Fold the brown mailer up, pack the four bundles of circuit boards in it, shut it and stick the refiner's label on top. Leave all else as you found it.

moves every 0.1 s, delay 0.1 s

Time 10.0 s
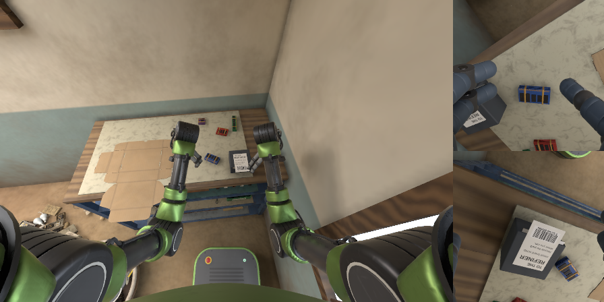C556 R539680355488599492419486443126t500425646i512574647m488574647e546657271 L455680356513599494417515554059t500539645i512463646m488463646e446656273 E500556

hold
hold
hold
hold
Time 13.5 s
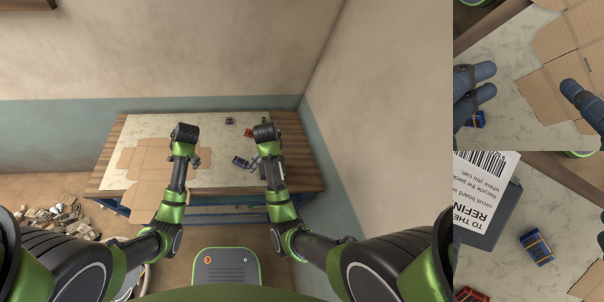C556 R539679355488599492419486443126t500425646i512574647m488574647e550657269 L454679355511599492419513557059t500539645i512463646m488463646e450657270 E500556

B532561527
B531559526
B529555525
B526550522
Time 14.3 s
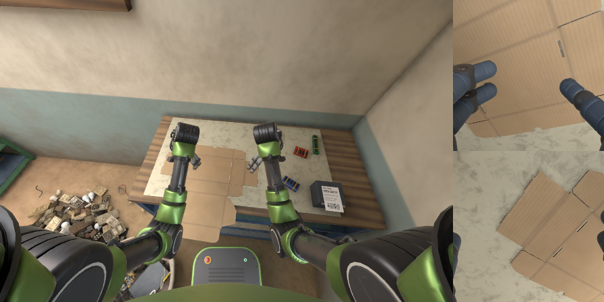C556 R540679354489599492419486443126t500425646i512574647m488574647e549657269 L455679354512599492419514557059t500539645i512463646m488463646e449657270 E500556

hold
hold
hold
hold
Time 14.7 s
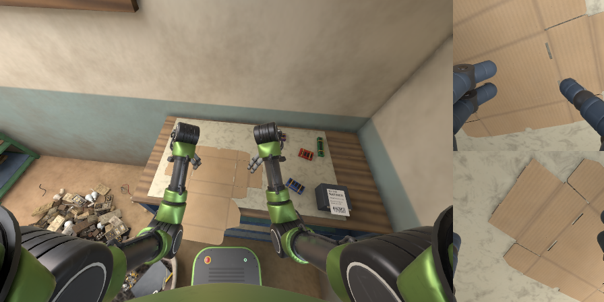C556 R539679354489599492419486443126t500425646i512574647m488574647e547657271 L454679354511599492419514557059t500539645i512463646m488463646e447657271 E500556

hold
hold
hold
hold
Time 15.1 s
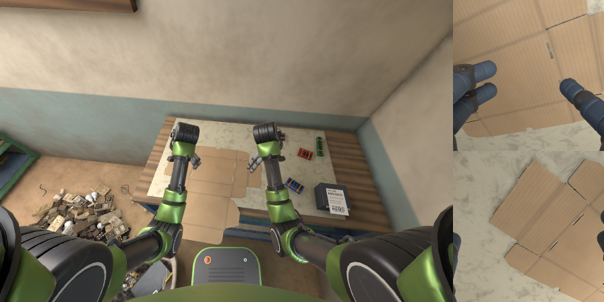C556 R539679355489599492419486443126t500425646i512574647m488574647e546657271 L454679355511599492419514557059t500539645i512463646m488463646e446657272 E500556

hold
hold
R486507505500502499500
R469516512500504498500
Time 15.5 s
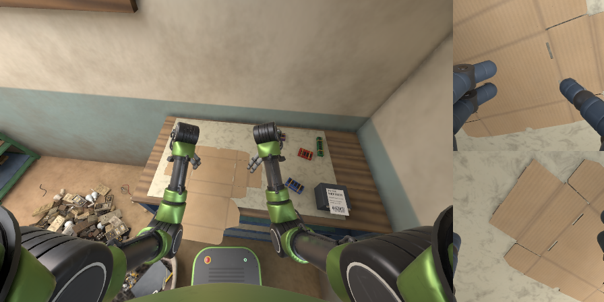C556 R539679355488599492419486444126t500425646i512574647m488574647e546657272 L454679355511599492419514557059t500539645i512463646m488463646e446657272 E500556

R449526517500507497500
R437532518501508496500
R429535516503509495500
R426536512504508494500
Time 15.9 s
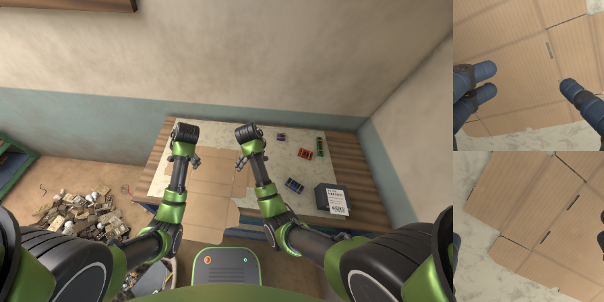C556 R523688360492599493414489450126t500425646i512574647m488574647e541655276 L454679355511599492419514557059t500539645i512463646m488463646e446657271 E500556

R429538506505507493500
R436539502506506494500
R454540499505504495500
R473539498
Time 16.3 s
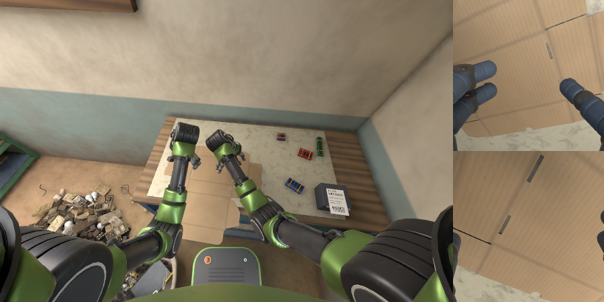C556 R501701363499600498410499456126t500425646i512574647m488574647e531651282 L454679354511599492419514557059t500539645i512463646m488463646e446657271 E500556

R489535498
R498528498
R500518499501500501500
hold
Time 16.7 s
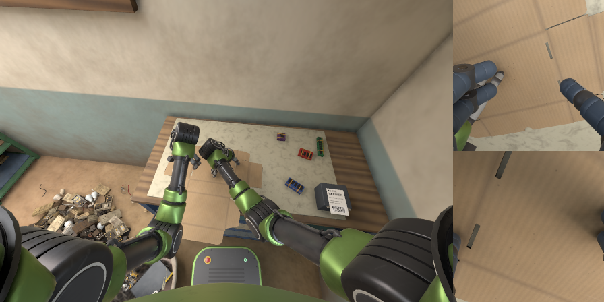C556 R496712363501600500409501458126t500425646i512574646m488574646e527649283 L454679354511599492419514557059t500539645i512463646m488463646e446657271 E500556

hold
hold
hold
R501506498
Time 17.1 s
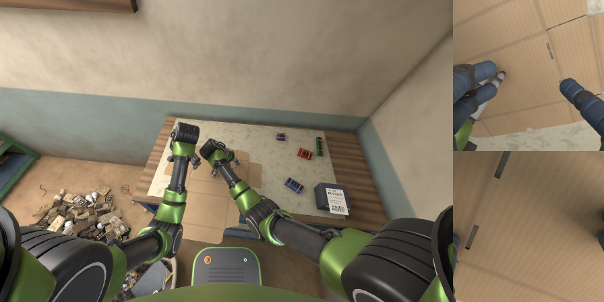C556 R496712364500600500410500457126t500424645i512574646m488574646e527649284 L454679355511599492419514557059t500539645i512463646m488463646e446657272 E500556

hold
L500499500
Ri500499501 L499499501
Rt500501501m500499501
hold
L500500500
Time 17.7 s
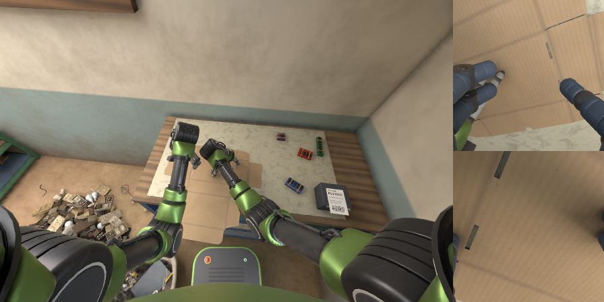C556 R496712364500600500410500457126t500424645i512574647m488574646e527649284 L454679355511599492419514557059t500539645i512463646m488463646e446657273 E500556

hold
Rt500502500i500499500m500499500
R502506499 L501501501500499499500
R508505500500498499500 L502509510498496493500
R515503501500496499500 L503518521496492485500
R523503503500494499500 L503525532495487477500
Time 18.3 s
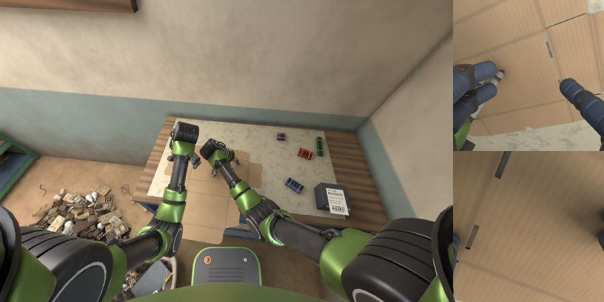C556 R496712364500600500410500457126t500425645i512575646m488575646e527649284 L454680356513599492419515556059t500539645i512463646m488463646e446657273 E500556

R530503504500492499500i500497501m500497501 L503526538494483471500
R533503505500491499500i500496501 L501522539493479468500
R534503505500490499500t500499500i500495502m500496502 L498517539493477467500
R532503504500491500500 L494510537493475467500
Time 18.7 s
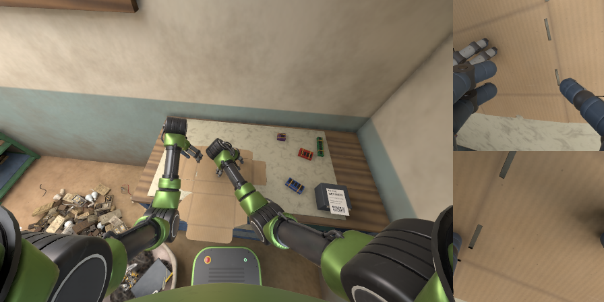C556 R504712365500600501413500451126t500426646i512576645m488576646e532651281 L456688367542590490419543540059t500539645i512463646m488463646e443653282 E500556

R528503503500492500500i500495502m500495502 L489505536493474468500
R519503501 L484499535493473469500
Ri500495502m500495502 L481496534493473470500
R506503498i500495502m500495502 L480502531493475473500
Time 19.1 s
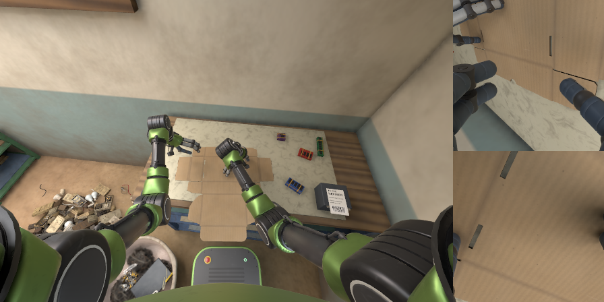C556 R512712367500600501418500443126t500425645i512575646m488575646e536653278 L454690380574568499433573513059t500539645i512463646m488463646e435648292 E500556

Ri500494503m500495502 L481512526494479478500
R504503498m500494502 L487524516496486485500
L493531507
L498525501
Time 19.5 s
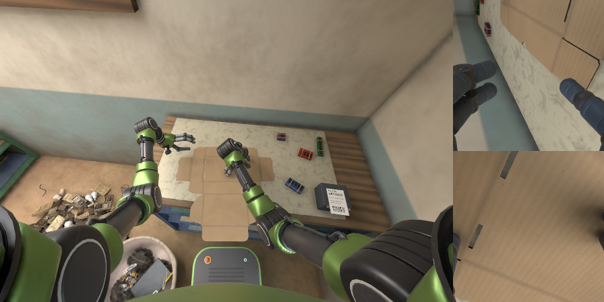C556 R513712367500600501418500443126t500425645i512575646m488575646e536653278 L448693389588546515455589493059t500539645i512463646m488463646e429644298 E500556

hold
Ri500494502m500495502
hold
hold
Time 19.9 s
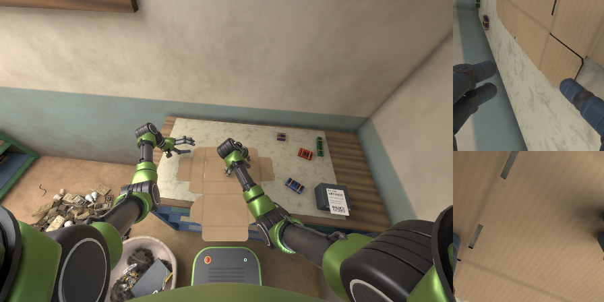C556 R513712367499600501418500443126t500425645i512575647m488574647e536653278 L447699390588544517457590492059t500539645i512463646m488463646e427643299 E500556

Ri500493502
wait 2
L503499499
Rm500496502
Rt500501501
hold
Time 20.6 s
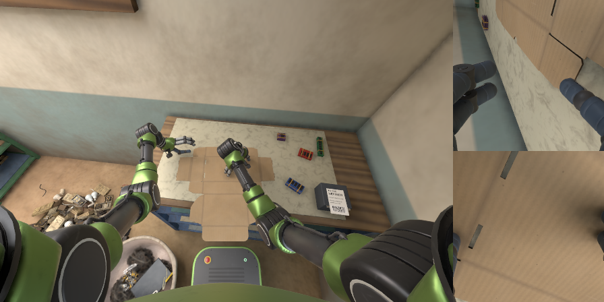C556 R513712367499600501418500443126t500425645i512574646m488574647e536653278 L448699390588544517457590492059t500539645i512463646m488463646e428643299 E500556

hold
R503508498 L501506503500502500500
R503512498 L501513507500503500500
R503513498i500495503 L502516507500503500500
L505515504
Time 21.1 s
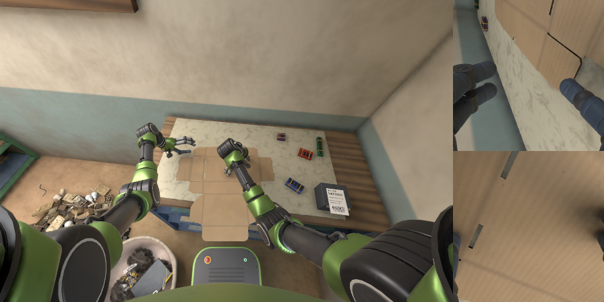C556 R513712367499600501418500442126t500425646i512574646m488574647e536653279 L448701391589544516457590493059t500539645i512463646m488463646e427641302 E500556

L510510502
L514505501
Rt500501500i500494502m500495501 L512500501
L509496500
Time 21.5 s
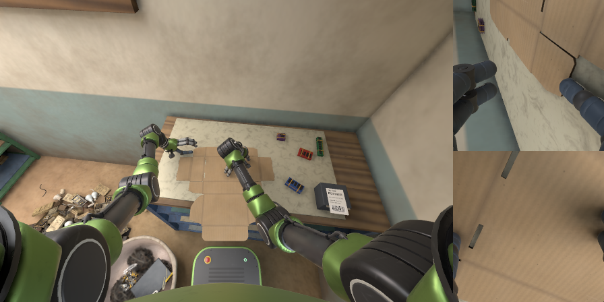C556 R513712368499600501418500442126t500425646i512574647m488574647e536653280 L450705392589544515457590493059t500538645i512463646m488463646e427639306 E500556

Rt500501500 L508492500t500500501
Rt500501500 L509486500
L511481499t500496501
Rm500496502 L513477499
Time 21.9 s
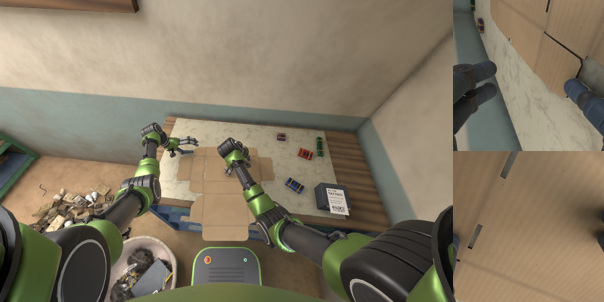C556 R513712368499600500418499442126t500424645i512574647m488574646e536653280 L451702393588545515456589493064t500543646i512463646m488463646e429640304 E500556

L518476499t500492500
Rt500502501i500495502 L523476499t500491500
L528479499t500491500
L533483498t500494500
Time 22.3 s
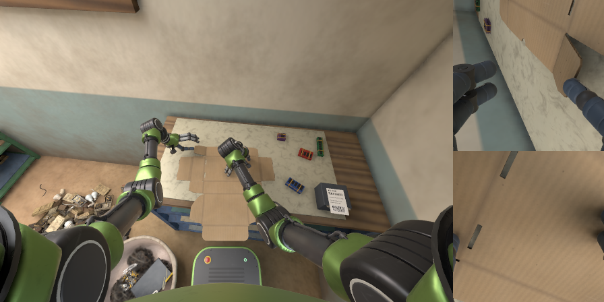C556 R513712368499600500418499443126t500424645i512574647m488574647e537653280 L454694393588546515455589493060t500540645i512463646m488463646e431642302 E500556

L538492499t500500501
R503512498500499498500m500496501 L542501499t500505501
Rt500502501 L546508499t500508501
Ri500494502 L547512499t500513502
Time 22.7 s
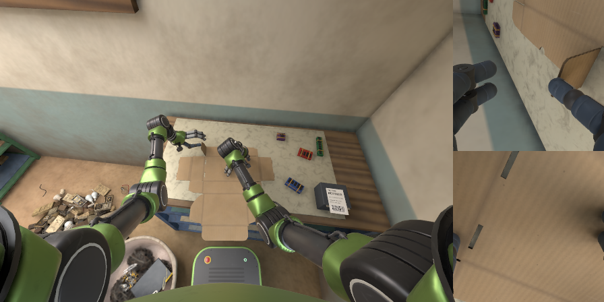C556 R513712368499600500418499443126t500425645i512574647m488574646e536653280 L464690393588545515456590493047t500526644i512463646m488463646e434644301 E500556

Rm500496502 L544518499t500518503
R503512497t500502501i500494502 L539521500t500515501
L530524500t500509500
Ri500493502 L522526500
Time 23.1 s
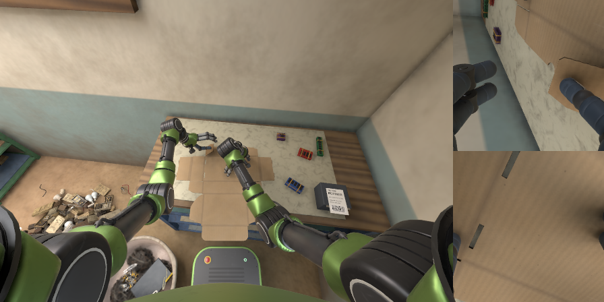C556 R513712368500600500418500443126t500425645i512575646m488575646e536653280 L478695392589544514457590493061t500540646i512463646m488463646e439644300 E500556

L513526500t500502500
Rm500494502 L508524500t500499500
Ri500493503 L504518499
Ri500493503 L503510499t500504501
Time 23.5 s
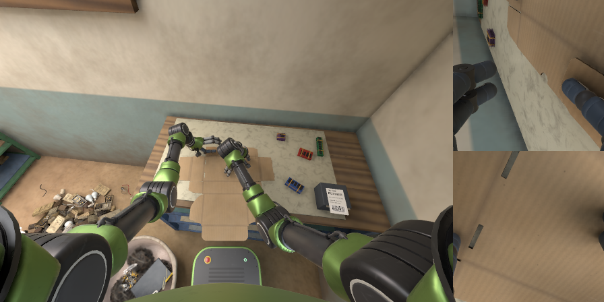C556 R513712368499600501418500443126t500425645i512574646m488575646e536653280 L483702392589544515457590493059t500538645i512463646m488463646e441643302 E500556

Rm500495502 L501491500t500509501
L496471500t500512502
Rt500503502 L484451495t500511501
Ri500493503 L469441487
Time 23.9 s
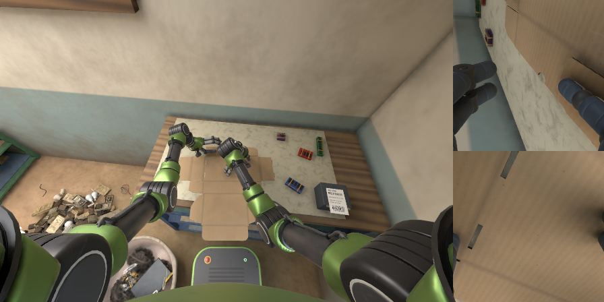C556 R513712368499600500418499443126t500425645i512574646m488574646e536653280 L483701392588544515456590493061t500540646i512463646m488463646e441644301 E500556

Rm500494503 L456452469t500499500
L448470451t500495499
Ri500492503 L447492437
L449507430
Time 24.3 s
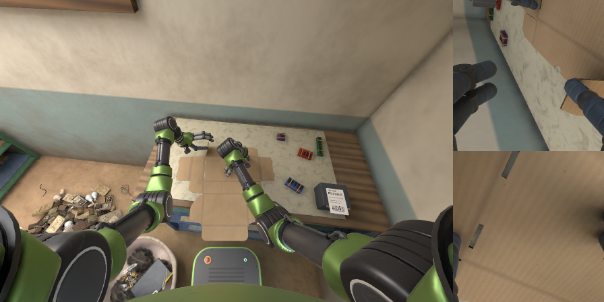C556 R513712368500600501418500443126t500425646i512575646m488575647e536653280 L471685385588544515456590493063t500542646i512463646m488463646e437649292 E500556

Ri500492503m500494502 L453518427t500498500
L458523426
Rm500494502 L465524429
Rt500502500 L473523435
